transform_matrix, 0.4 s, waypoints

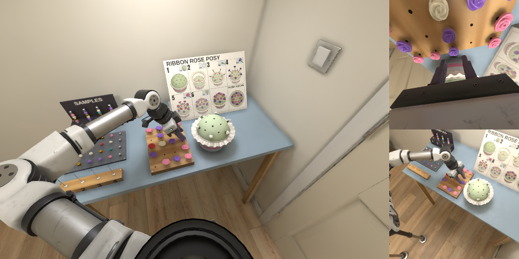R 723 51 856, 12 -44 -89, 96 29 -1, 36. Base. Camera 250 -1 1380, 69 -1 -72, -1 -100 0
matrix: -0.257 0.958 0.123 0.723 0.850 0.285 -0.442 0.051 -0.459 -0.009 -0.888 0.856; gripper: 0.036
base: 0.000 0.000 0.000

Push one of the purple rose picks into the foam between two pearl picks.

matrix: -0.253 0.959 0.131 0.724 0.846 0.285 -0.450 0.052 -0.469 -0.004 -0.883 0.828
